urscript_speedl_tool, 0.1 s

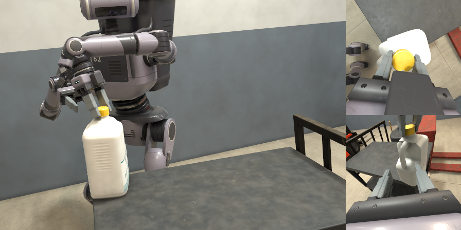R -344 296 1210, 62 31 -72, -76 0 -65, 52. L -243 275 1037, 31 94 -16, -43 -1 -90, 46. Camera 536, -2 28 96, 100 7 0

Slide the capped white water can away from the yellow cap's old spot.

speedl(in_tool([0.000, 0.000, 0.000, 0.00, 0.00, 0.00]), a=5) # right
rq_move(114) # right
speedl(in_tool([0.021, 0.001, -0.056, 0.00, 0.00, 0.00]), a=5) # left
rq_move(156) # left
